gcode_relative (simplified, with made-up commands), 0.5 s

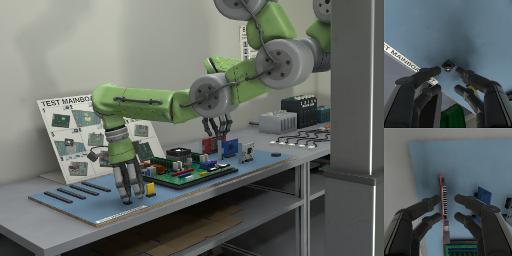R 645 -289 951, 0 0 -100, -100 -2 0, 23, tips 19 -20 147, 18 19 147, -18 19 147, -18 -20 147. L 414 284 898, -14 -14 -98, 72 -70 0, 24, tips 18 20 147, 18 -20 147, -18 -20 147, -18 20 147. Base. Camera -551 967 1258, 72 -68 -16, -69 -72 -4

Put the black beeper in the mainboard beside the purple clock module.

T1 G91 G1 X0.3 Y-0.1 Z0.1 A0.0 B0.0 C0.0 S22.7
T2 G91 G1 X0.1 Y0.3 Z-5.6 A0.0 B0.0 C0.0 S17.7
T2 M100 (thumb) 0.0 -4.6 0.0
T2 M100 (index) 0.0 4.5 0.1
T2 M100 (middle) 0.0 4.6 0.1
T2 M100 (ring) 0.0 -4.6 0.0
